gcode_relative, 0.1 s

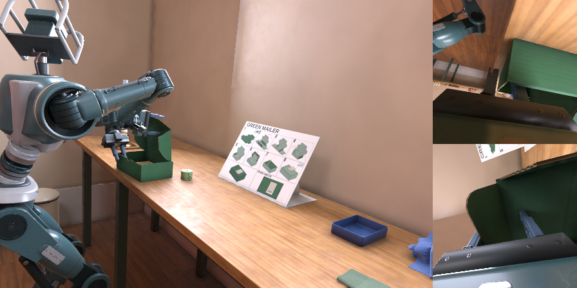R 505 -1 1008, 99 1 -14, -14 0 -99, 64. L 375 112 839, 0 -70 -72, 100 0 -1, 28. Base. Camera -254 -1270 1226, 64 74 -19, 76 -64 8

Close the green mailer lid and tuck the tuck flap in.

T1 G91 G1 X0.1 Y0.0 Z1.7 A-0.3 B3.0 C0.0 S63.6
T2 G91 G1 X0.3 Y8.0 Z8.1
